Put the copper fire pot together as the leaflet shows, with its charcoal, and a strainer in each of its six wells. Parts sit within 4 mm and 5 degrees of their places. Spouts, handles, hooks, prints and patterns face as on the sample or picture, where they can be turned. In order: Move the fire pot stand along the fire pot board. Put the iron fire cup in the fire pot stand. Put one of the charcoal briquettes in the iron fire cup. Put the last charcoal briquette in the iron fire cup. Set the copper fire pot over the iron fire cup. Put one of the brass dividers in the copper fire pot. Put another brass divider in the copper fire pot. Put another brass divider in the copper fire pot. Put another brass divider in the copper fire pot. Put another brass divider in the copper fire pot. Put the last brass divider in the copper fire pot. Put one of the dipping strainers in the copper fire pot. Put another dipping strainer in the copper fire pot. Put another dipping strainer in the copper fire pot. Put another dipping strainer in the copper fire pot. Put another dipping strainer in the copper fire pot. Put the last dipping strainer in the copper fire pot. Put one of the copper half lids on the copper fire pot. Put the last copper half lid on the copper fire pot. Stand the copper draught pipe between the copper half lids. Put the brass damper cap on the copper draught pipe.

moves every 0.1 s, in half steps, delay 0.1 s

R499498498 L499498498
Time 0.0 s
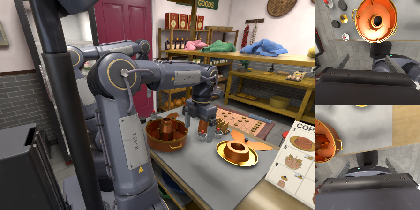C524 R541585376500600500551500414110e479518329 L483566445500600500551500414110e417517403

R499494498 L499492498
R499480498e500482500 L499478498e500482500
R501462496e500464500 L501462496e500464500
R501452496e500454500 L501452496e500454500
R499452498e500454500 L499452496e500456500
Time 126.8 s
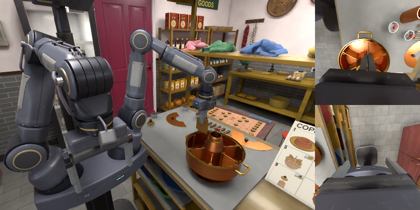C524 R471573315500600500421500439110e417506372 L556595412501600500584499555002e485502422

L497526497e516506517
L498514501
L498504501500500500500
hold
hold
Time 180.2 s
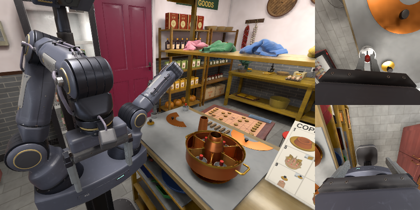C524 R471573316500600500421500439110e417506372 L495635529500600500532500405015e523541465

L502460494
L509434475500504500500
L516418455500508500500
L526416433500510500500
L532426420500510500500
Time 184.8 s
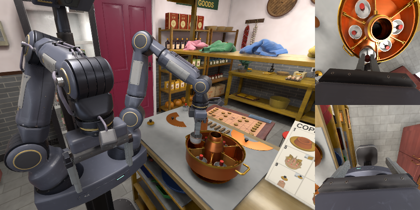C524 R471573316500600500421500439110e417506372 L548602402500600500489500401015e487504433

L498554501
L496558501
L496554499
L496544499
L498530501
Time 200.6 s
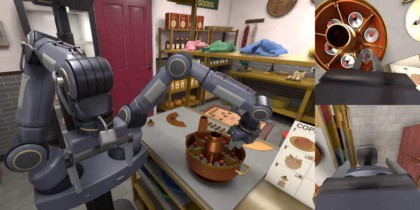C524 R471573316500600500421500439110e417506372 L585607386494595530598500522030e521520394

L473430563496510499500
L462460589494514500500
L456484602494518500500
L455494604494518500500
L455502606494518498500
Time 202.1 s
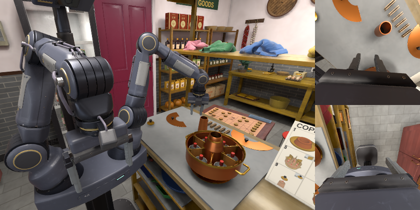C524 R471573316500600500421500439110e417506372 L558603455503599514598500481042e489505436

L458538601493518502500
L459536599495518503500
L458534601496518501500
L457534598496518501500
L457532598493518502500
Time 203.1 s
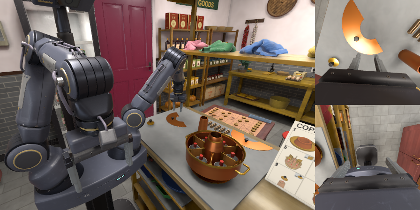C524 R471573316500600500421500439110e417506371 L537622506501600502588500452042e523522439

L473564555498514501500
L484558529
L493544511
L498528499
L499514498
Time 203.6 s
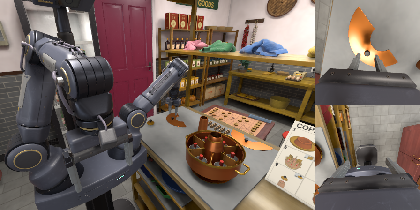C524 R471573316500600500421500439110e417506371 L532635518500600499583500444042e528536452

L499506498
hold
hold
hold
L496512499
L494528498
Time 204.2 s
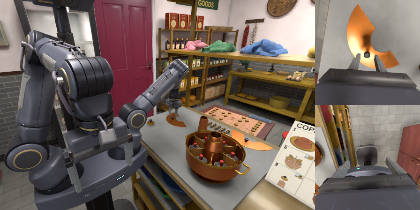C524 R471573316500600500421500439110e417506371 L532638518500600500583500445042e529537453

L494536498
L498530499
L498516499
L498504499
L498498499
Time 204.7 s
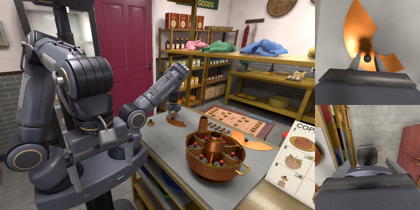C524 R471573316500600500421500439110e417506371 L531646518500600500583500445042e530540455

L498498499501500498467
hold
L498498499500500500500
hold
hold
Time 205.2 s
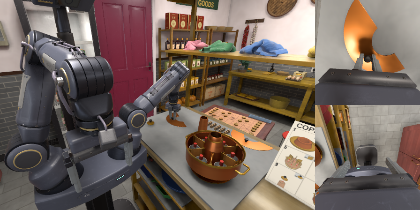C524 R471573316500600500421500439110e417506371 L531646518500600500583500445021e530540455

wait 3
L498480499
L499460496
L501430482500498500500
L504412462500494500500
L506408439500492500500
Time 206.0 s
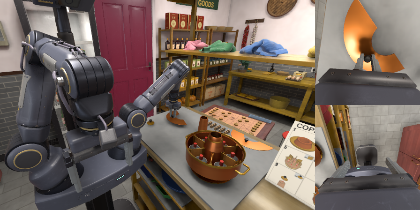C524 R471573316500600500421500439110e417506371 L531639517500600500583500445021e529535452

L509418422500492500500
L512434408500492500500
L514444402500490500500
L513452398500490500500
L514452396498492499500
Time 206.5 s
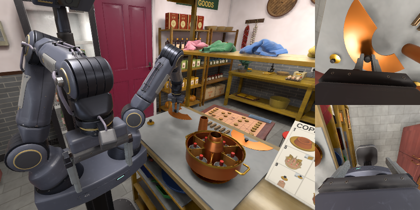C524 R471573316500600500421500439110e417506372 L534619496500600501587500452021e516516435

L514452396498492499500
L513450398498492499500
L513448398498490499500
L512446400500490500500
L512444400500490500500
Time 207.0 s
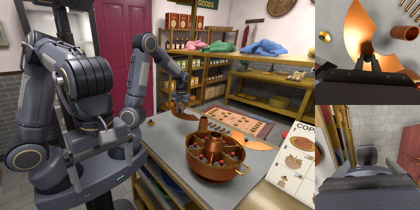C524 R471573316500600500421500439110e417506372 L538608470500600500591500458021e484504436

L513446398500490500500
L511448397500490500500
L512452395500492500500
L514456394498492499500
L515462390498490499500
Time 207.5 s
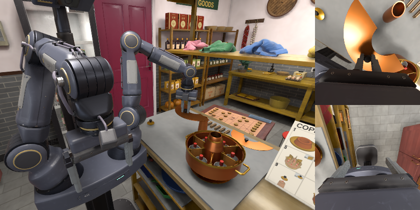C524 R471573316500600500421500439110e417506372 L542595444500600501594500466021e470504440

L515470390498490499500
L513476390498492499500
L513484390498492499500
L514490386500490500500
L514500388500490500500
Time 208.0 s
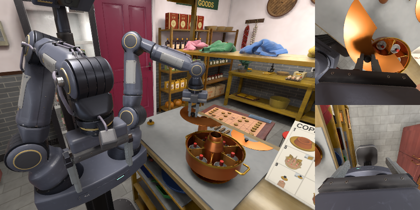C524 R471573316500600500421500439110e417506372 L546588416500600500596500473021e475504440

L515510390498492499500
L514530396498492499500
L511546406500490500500
L507564429500492500500
L504570455499494498500
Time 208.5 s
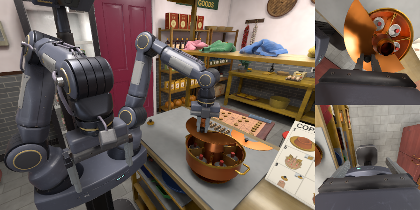C524 R471573316500600500421500439110e417506372 L550593389499600501598501481021e493505433

L499562479499496498500
L498546493
L498526501
L499512502
L498504501
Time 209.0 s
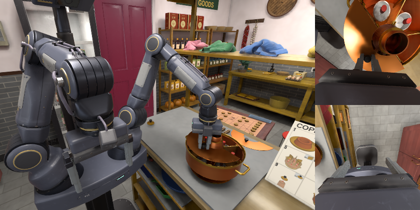C524 R471573316500600500421500439110e417506372 L551607382500600500599500484021e502507428

hold
hold
hold
L498506501
L498514501
L498518501
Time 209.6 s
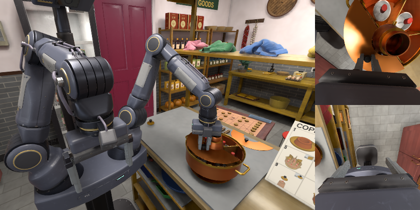C524 R471573316500600500421500439110e417506372 L551609382500600500599500484021e503507427

L498516499
L498512501
L498508501
hold
hold
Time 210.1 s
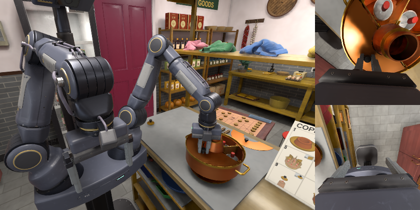C524 R471573316500600500421500439110e417506372 L551613383500600500599500484021e505508426

L498498499
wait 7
L498496501500500500517
L498498501
hold
hold
hold
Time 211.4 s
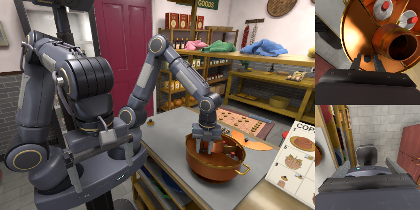C524 R471573316500600500421500439110e417506372 L551613382500600500599500484038e505508426

hold
L496480501
L496458501
L501426502498498499500
L512406509498492499504
L536406528496486501500
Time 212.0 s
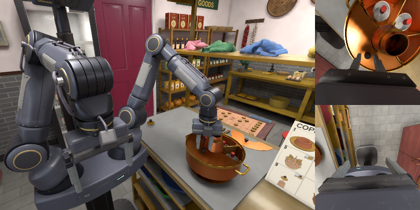C524 R471573316500600500421500439110e417506372 L551605383500600500599500485038e501507428

L560428545493480502500
L581458559491476502500
L590484566490474499500
L590506568490474499500
L590516568490476497500
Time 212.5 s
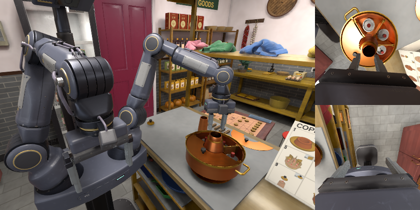C524 R471573316500600500421500439110e417506372 L568590394500600493600500502042e500507429

L588526565490476497500
L589534563488476497500
L587544563488474497500
L585548562491474495500
L585552562491474495500
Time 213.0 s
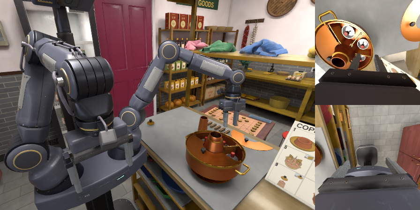C524 R471573316500600500421500439110e417506372 L589596409503599485598501522042e515514426

L583552560491476495500e569560514
L581552559491476494500e567566520
L581552559491476494500e565572522
L585548560491474494500e565582522
L587548563491474494500e566596526
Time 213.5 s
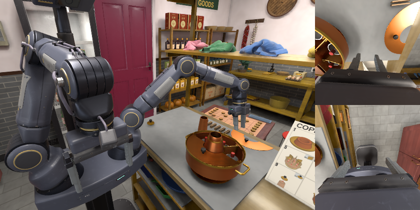C524 R471573316500600500421500439110e417506372 L614611426511597478589500545042e533530429

L585548560491476494500e561608529
L582552557493476494500
L568562547495476495500
L548570536495480495500
L526562519497488495500
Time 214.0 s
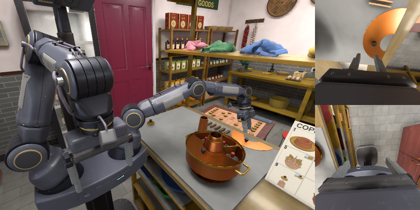C524 R471573316500600500421500439110e417506371 L635626442520595475578501563042e548558436

L509546506
L501528498
L496516499
L496506499
hold
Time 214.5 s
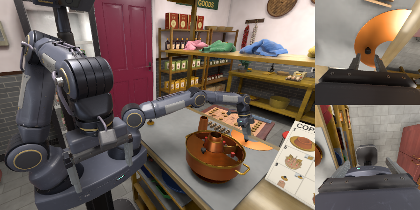C524 R471573316500600500421500439110e417506371 L639637444523594475574500567042e551569438

hold
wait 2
L498514501
L498528501
L496536501
L496526501
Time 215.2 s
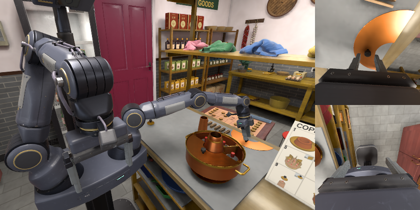C524 R471573316500600500421500439110e417506371 L639641444523594475574500567042e551571438

L496516501
hold
hold
L496498499500500500467
hold
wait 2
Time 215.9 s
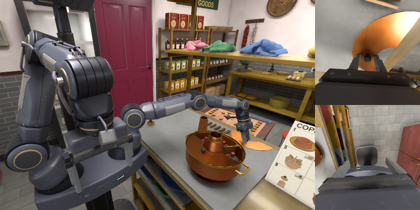C524 R471573316500600500421500439110e417506371 L639645444523594475574500567042e551573438

hold
hold
hold
hold
L496478501
L496454501
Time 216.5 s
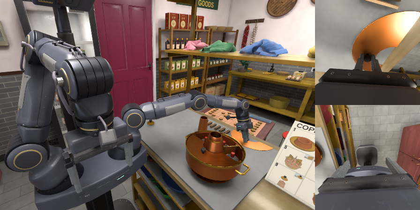C524 R471573316500600500421500439110e417506371 L639645444523594475574500567021e551573438

L498418499
L494398500
L478408504500510500500
L461434508500522500500
L454458508500534500500
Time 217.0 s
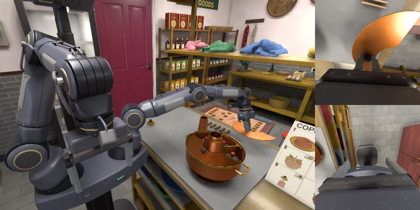C524 R471573315500600500421500439110e417506371 L636626445521594474577500564021e549563438

L459466506500538500500
L462474504500540500500
L464472505498540499500
L462470504498542499500
L462470504500540500500
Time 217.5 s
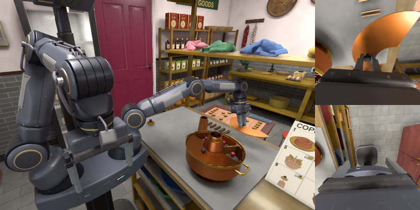C524 R471573316500600500421500439110e417506371 L627618446512594468594500534021e546555441

L462472502500540500500
L462472502500540500500
L462474502500540500500
L460472502500540500500
L459474499500540500500
